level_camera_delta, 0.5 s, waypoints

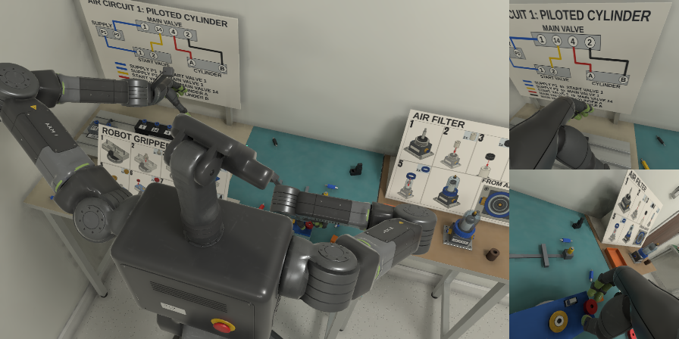R 164 1075 681, 0 100 0, 89 0 45, 30, tips 15 24 124, 24 69 126, 6 69 126, -10 41 61, -22 40 56. L -212 888 996, 57 81 13, 22 0 -98, 96, tips 15 12 123, 21 -106 124, 4 -106 125, -13 -107 122, -28 -104 102. Base. Camera 1159, 0 77 64, 100 0 0

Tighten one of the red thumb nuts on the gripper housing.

R500496500500493500499t500501500i500500500m500500500r500498505l501500504 L500500500 B500500500
